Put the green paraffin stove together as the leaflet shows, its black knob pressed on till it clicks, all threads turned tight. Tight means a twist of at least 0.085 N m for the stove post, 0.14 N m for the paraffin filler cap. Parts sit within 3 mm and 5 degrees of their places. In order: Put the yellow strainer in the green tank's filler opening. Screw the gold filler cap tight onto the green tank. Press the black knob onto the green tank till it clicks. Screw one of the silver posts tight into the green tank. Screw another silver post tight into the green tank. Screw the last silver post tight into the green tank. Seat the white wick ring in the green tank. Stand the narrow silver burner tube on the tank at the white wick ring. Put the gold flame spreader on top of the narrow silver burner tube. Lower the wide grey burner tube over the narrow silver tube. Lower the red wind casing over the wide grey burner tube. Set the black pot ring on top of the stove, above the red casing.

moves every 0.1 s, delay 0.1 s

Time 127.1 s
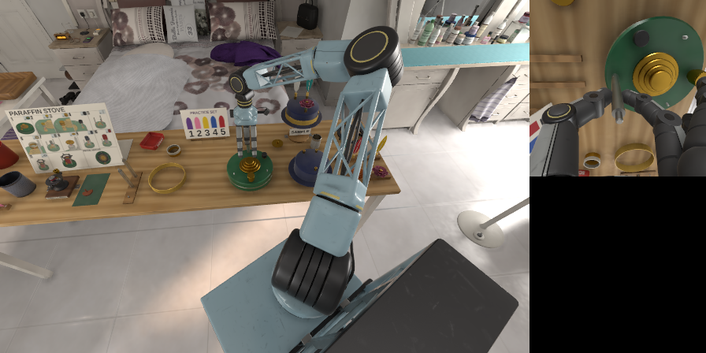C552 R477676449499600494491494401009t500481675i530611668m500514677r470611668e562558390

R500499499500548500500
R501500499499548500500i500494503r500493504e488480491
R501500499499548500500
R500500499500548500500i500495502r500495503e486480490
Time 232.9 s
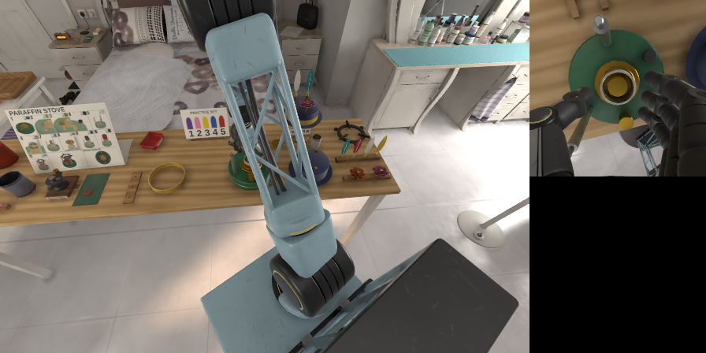C552 R481669428506598517598498479070t500453676i530545678m500546678r470545678e488514341

R510464503500509504500
R515469503500513506500
R527472503500517508500
R535476501500520509500
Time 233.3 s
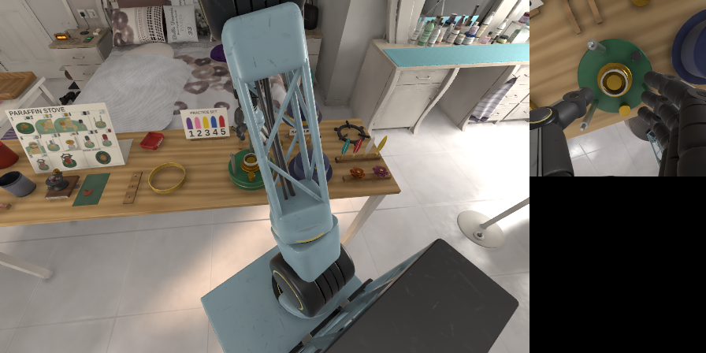C552 R487655429501599517592505462069t500453676i530545678m500545678r470545678e496508333

R545484497499521509500
R551491494499522510500
R555497493498522510500
R557499492498522510500
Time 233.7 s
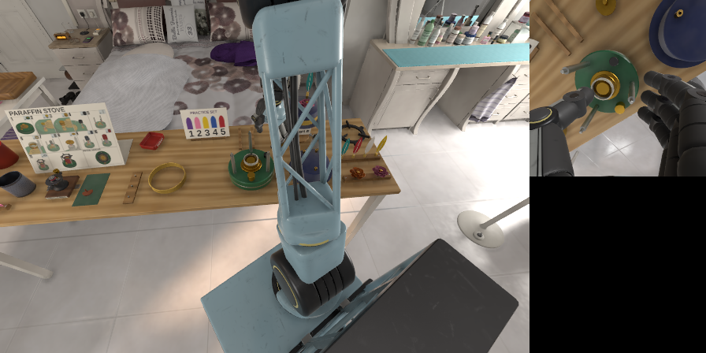C552 R507650428492598516575517435069t500453676i530545678m500545678r470545678e507505331

R556500496497522509500
R554500502497522509500
R551500511496521509500
R548500521496521510500
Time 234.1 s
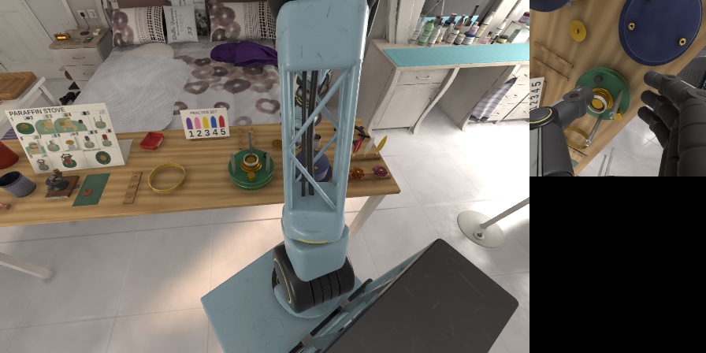C552 R529650429483597515548522415069t500453676i530545678m500545678r470545678e515506336

R544501530495522510500
R542501537495522509500
R541501541494521509500
R541500541494521509500
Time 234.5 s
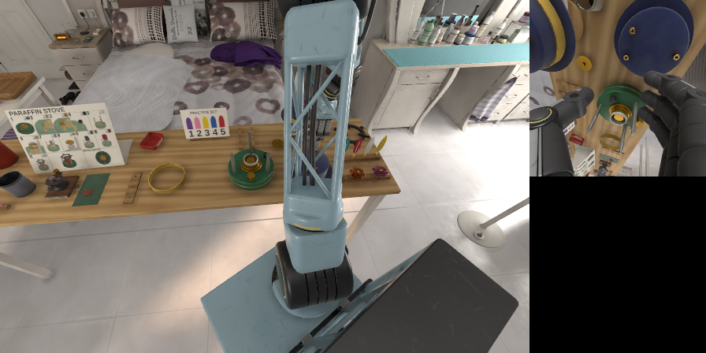C552 R547650443475596514516518403069t500453676i530545678m500545678r470545678e520514353

R541501541494521510500
R540501541494521510500
R539502541494521509500e526532538
R537504539494520508500e527533535
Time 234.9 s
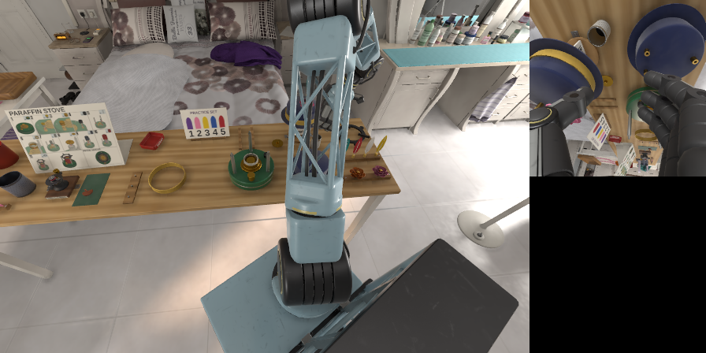C552 R563651461466593513484508402069t500453676i530545678m500545678r470545678e528527371

R532511533495517508500e525533533
R526520526496513506500e522532530
R517533518497509504500
R510542510499505502500
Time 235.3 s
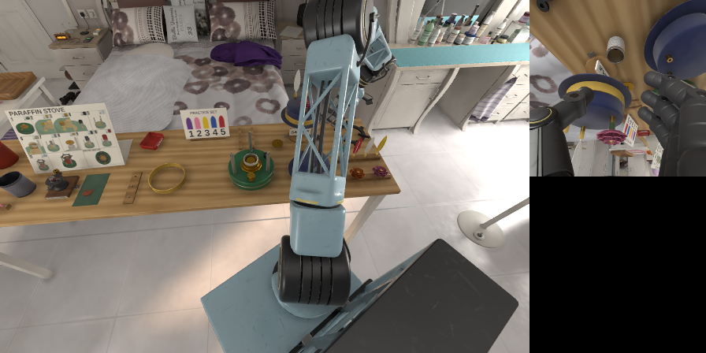C552 R574659472461591512465498406069t500453676i530545678m500545678r470545678e537542384

R504548504500503501500
R501547501
R499540499
R499531499
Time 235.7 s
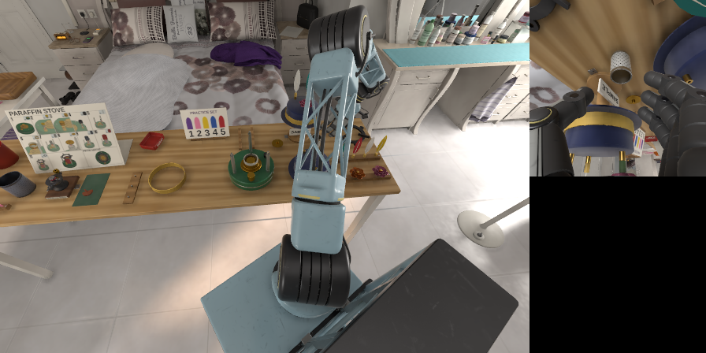C552 R575678473460591513463497407069t500453676i530545678m500545678r470545678e540551391

R500519499
R500511500
hold
hold
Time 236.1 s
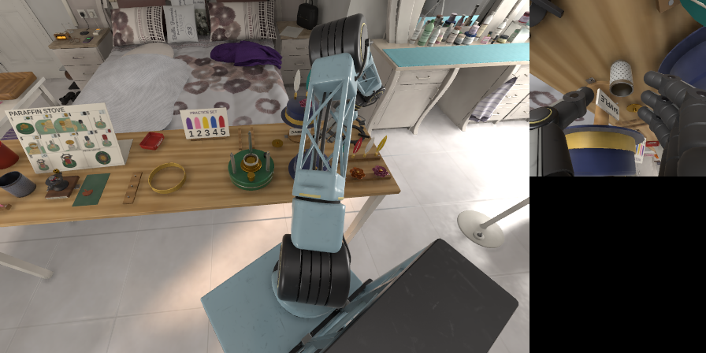C552 R575683474460591513462497407069t500453676i530545678m500545678r470545678e541554393

hold
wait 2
R495505500
R491511500
R484521502
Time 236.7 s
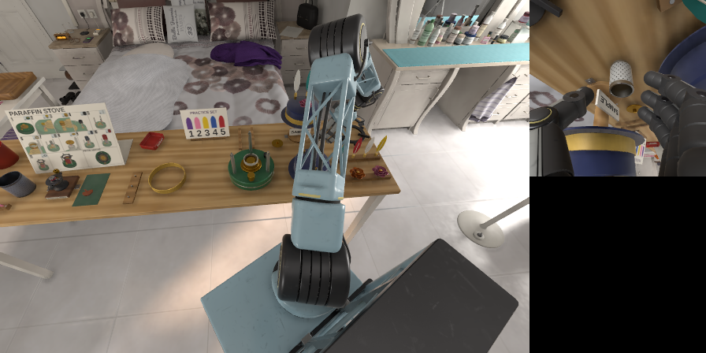C552 R573686474460591513462497407069t500453676i530545678m500545678r470545678e540554393

R480527503
R481527503
R485521502
R491514501
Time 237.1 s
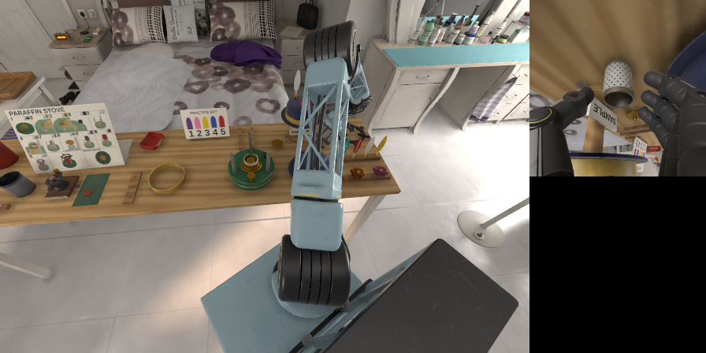C552 R566696475460591513463497407069t500453676i530545678m500545678r470545678e538559396

R494508500
hold
hold
hold
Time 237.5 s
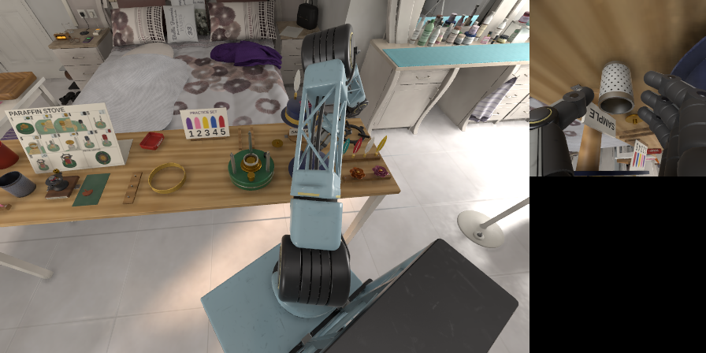C552 R565698475460591513462497407069t500453676i530545678m500545678r470545678e538560397

R500500500
Rt500502500i500498500m500498500r500498500
R500500501t500505500i500495500m500495500r500494500
R500500502t500509500i500491500m500491500r500491500
Rt500511500i500489500m500489500r500489500
Rt500512500i500488500m500488500r500489500
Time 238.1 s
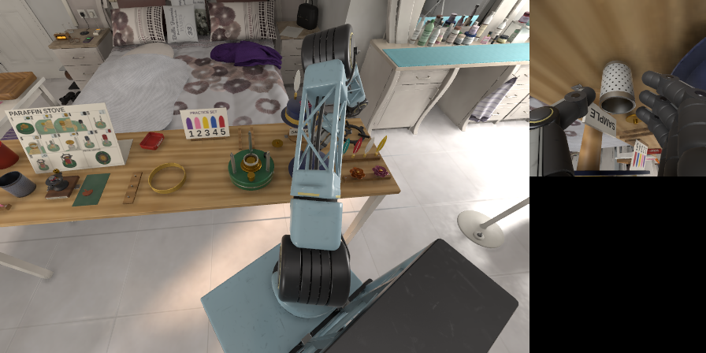C552 R565698475460591513462497407058t500458676i530539678m500539679r470538678e538560397

Rt500512500i500488500m500488500r500488500
Rt500510500i500494500m500494500r500494500
Rt500499500i500494500m500499499r500494500
Rt500504498i500499499m500494498r500499499
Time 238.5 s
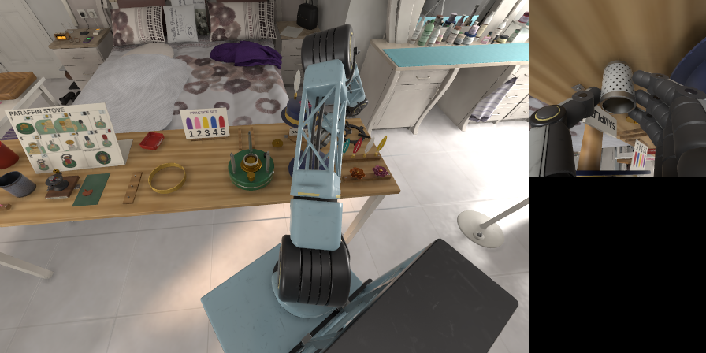C552 R565698475460591513462497407045t500466677i530527678m500534680r470527678e538560397

R502497500t500508497i500497498m500491497r500497498
R505493499t500514496i500497498m500490497r500497498
R511483498t500512497i500497499m500490498r500497499
R515476497m500488498
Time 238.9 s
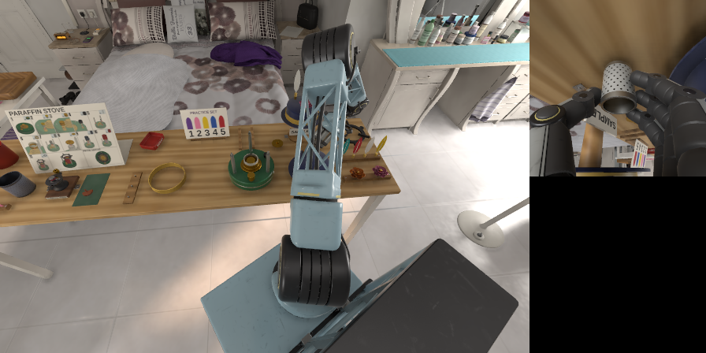C552 R566696475460591513462497407044t500468675i530524677m500535679r470524677e538558396

R516475497i500497500m500486497
R513481497r500499500
R507489499500499500500
R503495500
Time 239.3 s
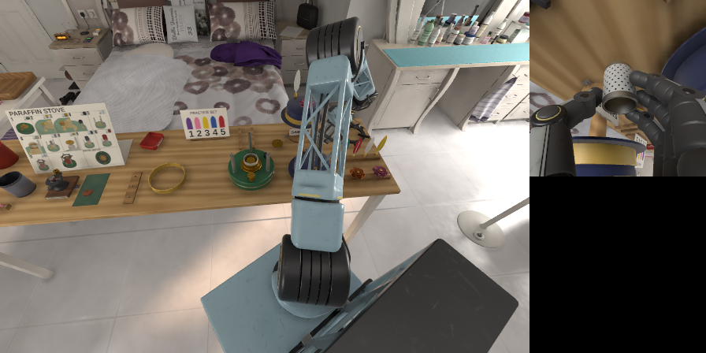C552 R572687474460591514462497407044t500468675i530524677m500535679r470523677e540555393

hold
R500500500
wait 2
R499500500
hold
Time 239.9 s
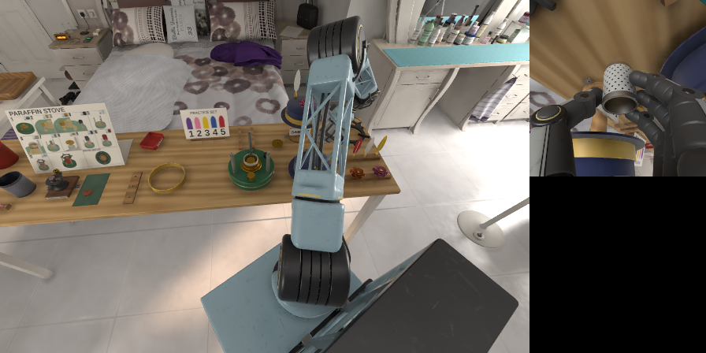C552 R572687474460591513463497407044t500468675i530524677m500535679r470523677e540555394

R499500499
hold
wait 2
R502497497
R503493493
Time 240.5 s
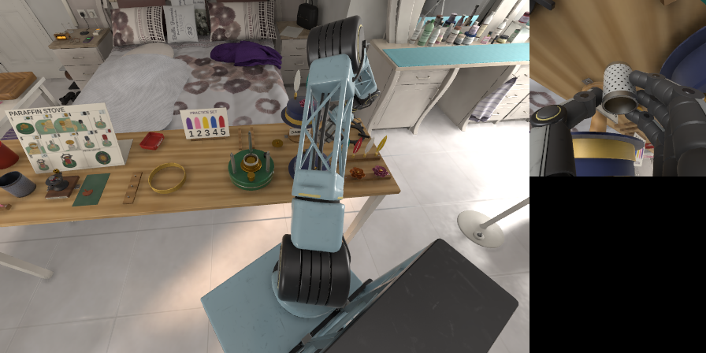C552 R572687473460591513463497407044t500468675i530524677m500535679r470523677e540554393

R504486491
R503480492
R502472495
R500465498
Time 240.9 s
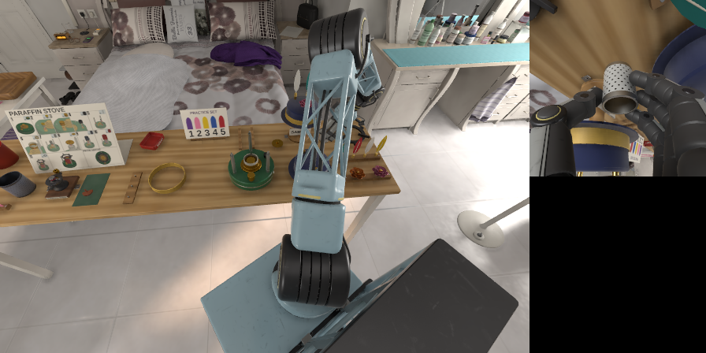C552 R574679470460591513463498407044t500468675i530524677m500535679r470523677e540549390

R499454500
R499448500
R498447497500499500500
R494452494500497500500
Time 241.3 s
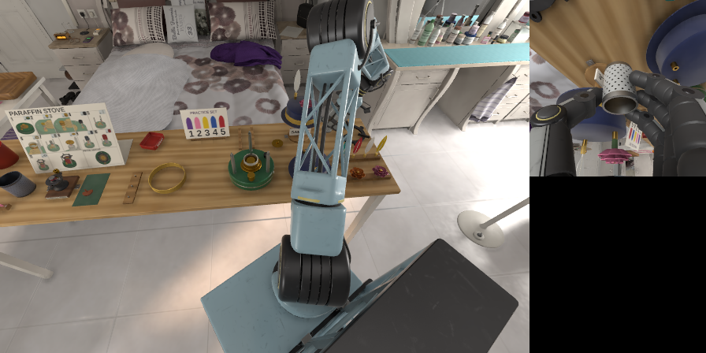C552 R573659470460591514463498407044t500468675i530524677m500535679r470523677e537539382

R487461487500494500500
R480471480499491500500i500497499r500499500
R472483471499487500500
R466492465499483500500
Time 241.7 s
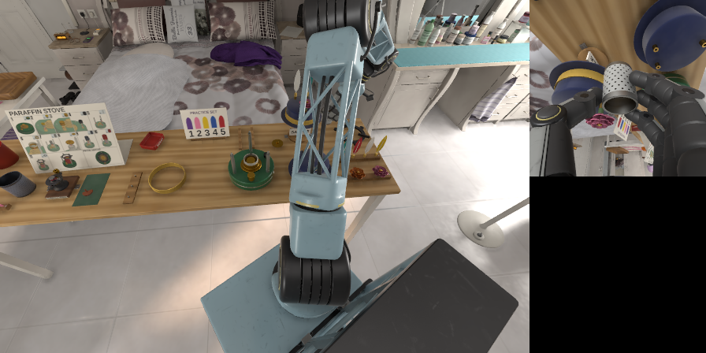C552 R566646462459591509475498403044t500468675i530524677m500535679r470522677e532530373

R462498461499481500500
R460500460499481500500
R460500460499481500500
R459500460498481500500
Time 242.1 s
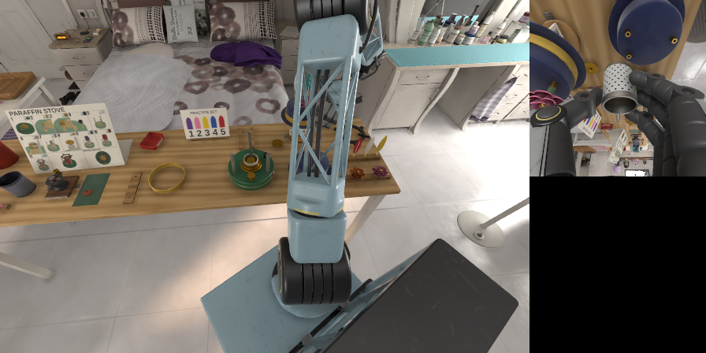C552 R550645445459591498501498400044t500468675i530524677m500535679r470522677e526521363

R459500461498481500500
R458501464499481500500
R455500472499481500500
R452500482499481499500
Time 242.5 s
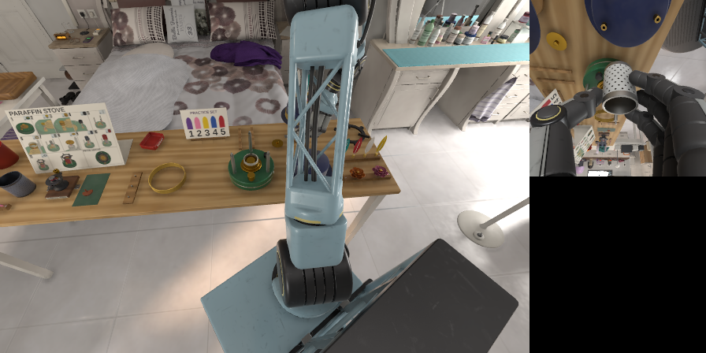C552 R533645430462591486527497404044t500468675i530524677m500535679r470522677e520515354

R449500495499481499500
R447500504499481500500
R445500510499481500500
R444501513499481500500
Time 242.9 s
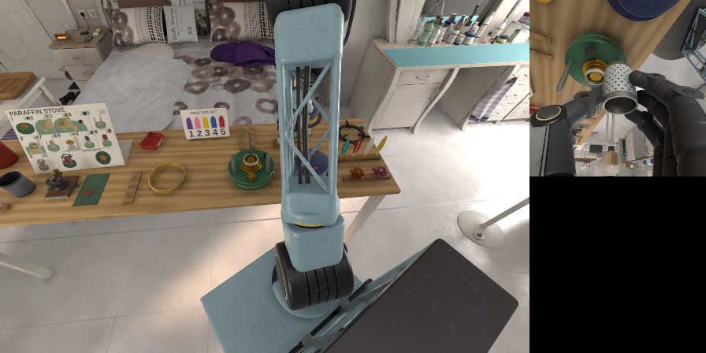C552 R511645429468592476552496415044t500468675i530524677m500535679r470522677e511516354

R445504510499481500500
R447509505500482500500
R453514500500484500500
R460518496500486500500i500496499
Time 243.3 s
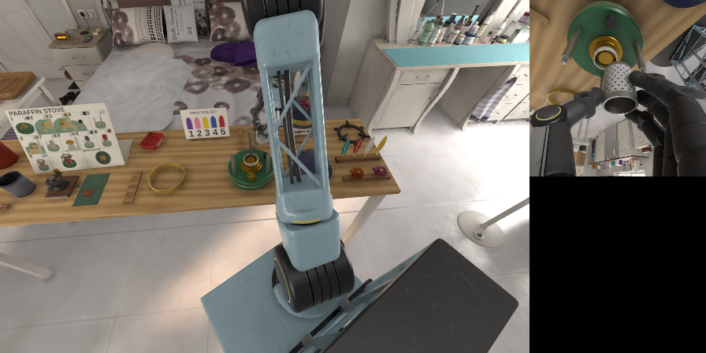C552 R490649431476591467573494432044t500468675i530524677m500535679r470522677e502520359

R472519495500489500500
R481518495501492500500
R490512496
R496508497
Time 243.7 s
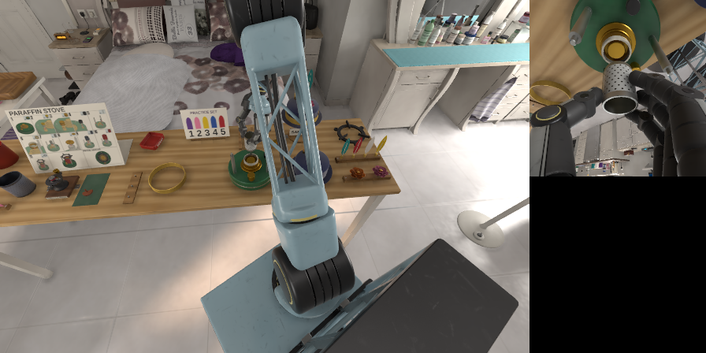C552 R481656429481592465581494441044t500468675i530523677m500535679r470522677e497523361

R500504499500500500500
hold
hold
hold
R500503500
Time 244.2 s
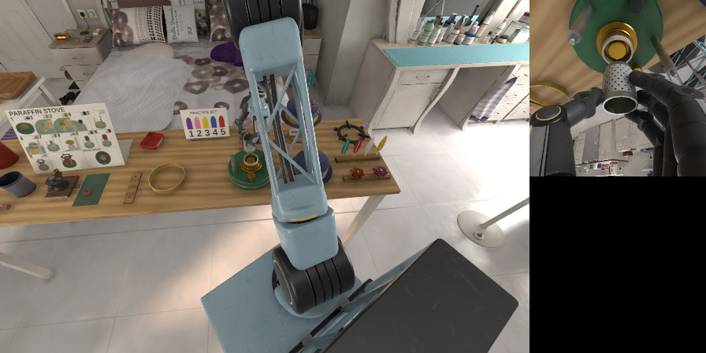C552 R481657429481592465581494441044t500468675i530523677m500535679r470522677e497523361

R500508500
R500517499
R501525499
R501530500
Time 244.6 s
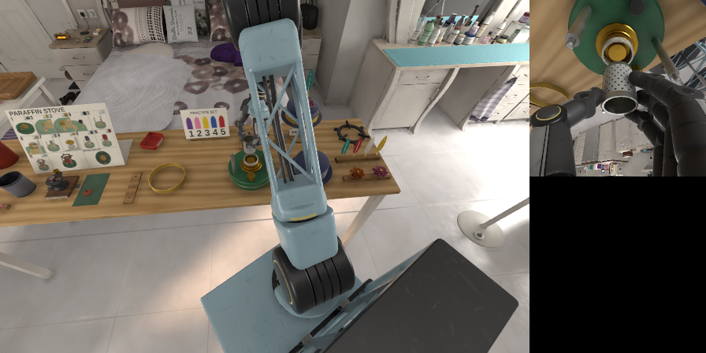C552 R481662429481592465581494441044t500468675i530523677m500535679r470522677e496526364

R500530500
R500524500501500500500
R500517500
R500511500
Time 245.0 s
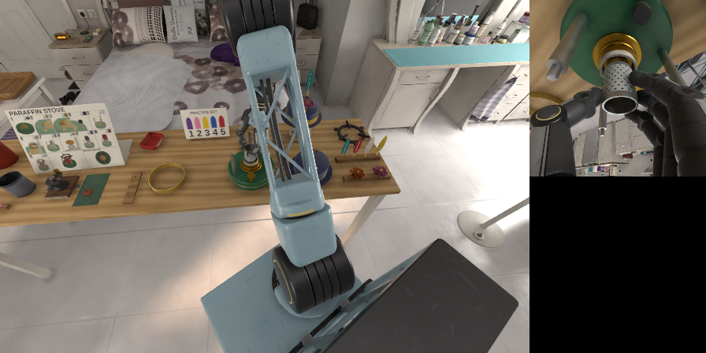C552 R481673429481592465581494441044t500468675i530523677m500535679r470522677e495530369

R500509500
R500507500
R501504500
hold
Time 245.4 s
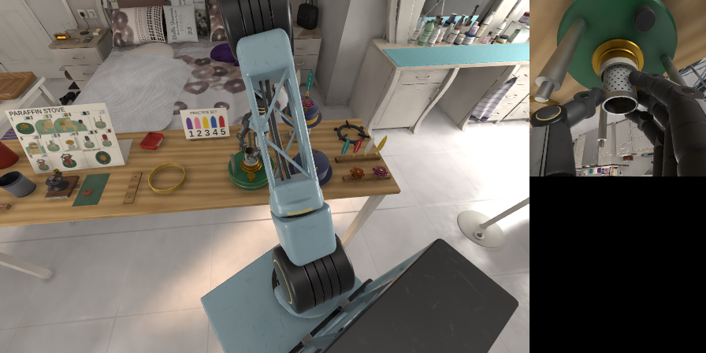C552 R481677429481592465581495441044t500468675i530523677m500535679r470522677e494532371

R500500500
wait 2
Rt500507499i500497499m500489498
Rt500502500i500499500m500496500
Rt500499500i500501500m500501500r500501500
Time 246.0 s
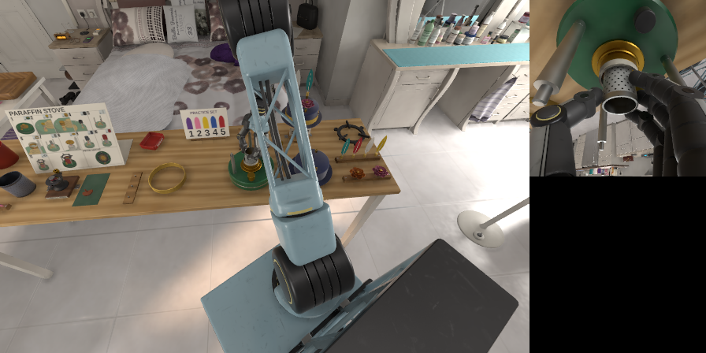C552 R481677429481592465581495441045t500467676i530523677m500535679r470522677e494532371

hold
Ri500501500m500501500r500502500
Rt500499500i500501500m500501500r500502500
Rt500497500i500504500m500503500r500504500
Rt500492499i500510500m500506499r500509500
Rt500490500i500515501m500508499r500515501
Rt500491500i500514501m500507499r500515501
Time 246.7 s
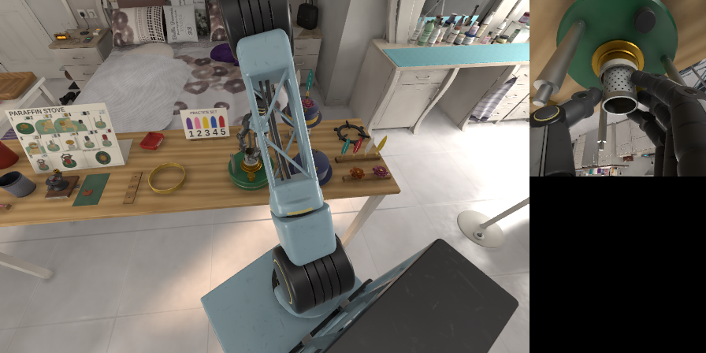C552 R481677429481592465581495441055t500462676i530530677m500541679r470529677e494532371

Rm500503500
Ri500505500
Rt500499500m500498500
R500497500m500497500
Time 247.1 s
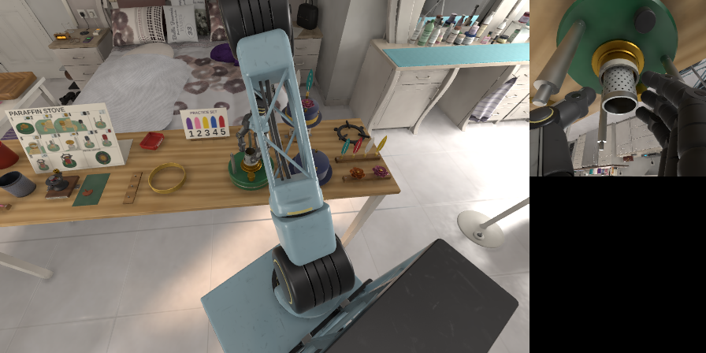C552 R481677429481592465581495441066t500455676i530542678m500545678r470541678e494532371

R500492500r500501500
R500481500
R500470499
R500462499
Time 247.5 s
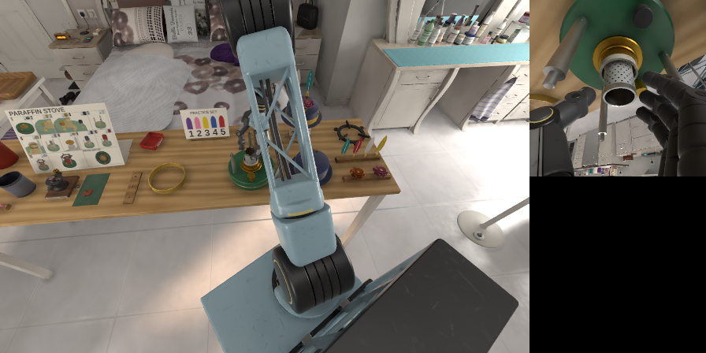C552 R481670429481592466581495441064t500456676i530542678m500543678r470542678e495528367

R500461500
R500468500
R500478500
R500489501
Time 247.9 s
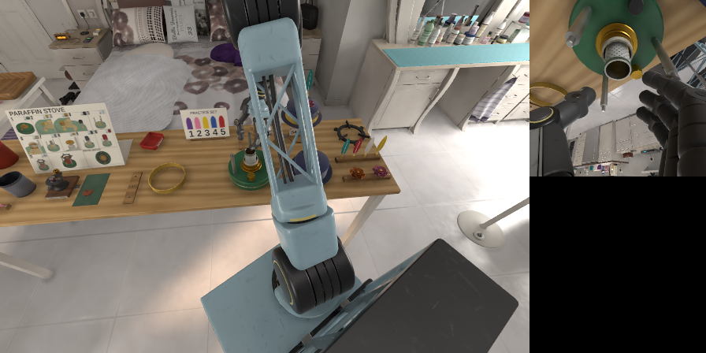C552 R481656429481592466581495441064t500456676i530542678m500543678r470542678e497523360

hold
R500500500
hold
Ri500501500r500501500
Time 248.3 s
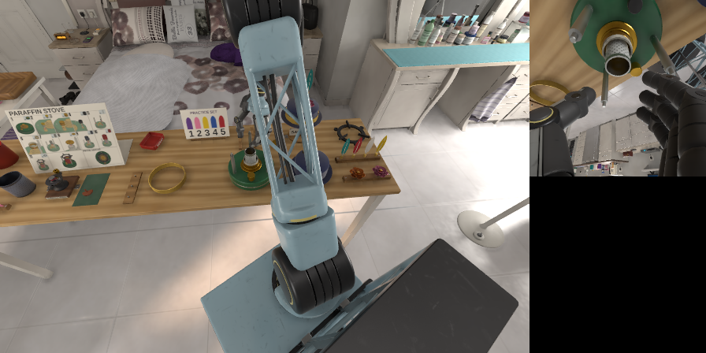C552 R481656429481592465581495441064t500456676i530542678m500543678r470542678e497523360

Rt500493503i500511502m500507502r500513502
Rt500477505i500535501m500522503r500538501
Rt500462503i500562491m500538502r500557494
Rt500460498i500566481m500540498r500560484
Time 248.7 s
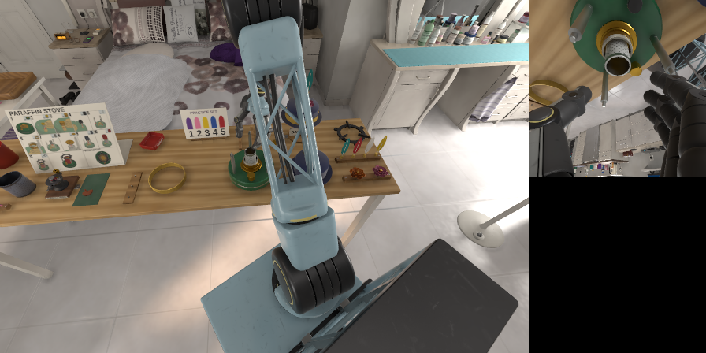C552 R481656429481592465581495441102t500437680i530575680m500563682r470575680e497523360

Ri500548478m500528496r500548478
Rt500483495i500522486r500526485
Ri500508493r500514489
hold
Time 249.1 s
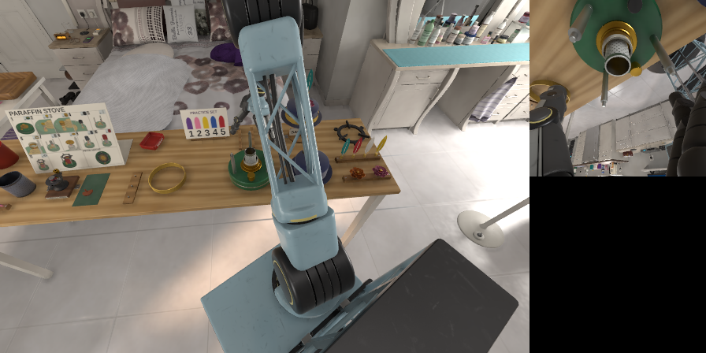C552 R481656429481592465581495441152t500409676i530618663m500590678r470623659e497523360

Rt500500499i500507494m500499500r500502498
R502496503503497501500t500505500m500495500
R505491507506494502500t500508500m500492500
R510483513511488502500t500510500m500490500
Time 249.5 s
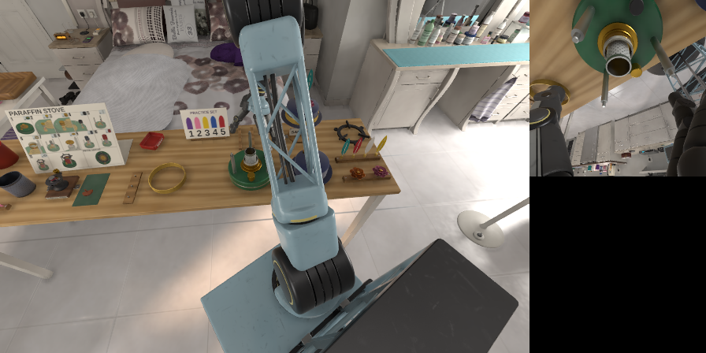C552 R481655430481593467582497443152t500411676i530623659m500587679r470621660e497522360

R514478517517483501500t500511500m500490500
R517474514522477501500t500510500m500490500
R519474506525473499500t500508500m500490500
R518479492526472497500t500506499m500490499
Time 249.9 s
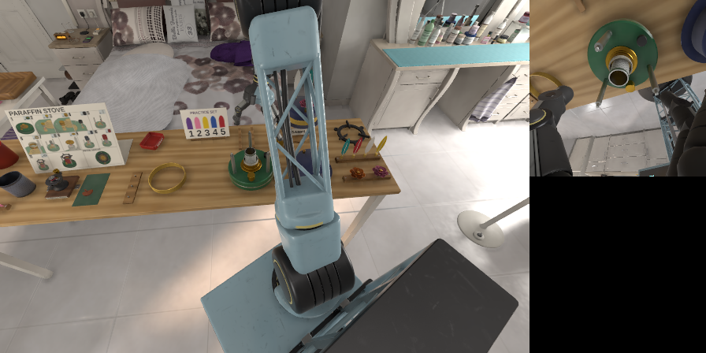C552 R488645436485598491596512474125t500424676i530624658m500572679r470622659e504512346

R514486478525473495500t500505499m500490499
R511492468523473493500t500506500m500490500
R508496464521471491500t500508500m500489500
R504499476517470490500t500509500m500489500
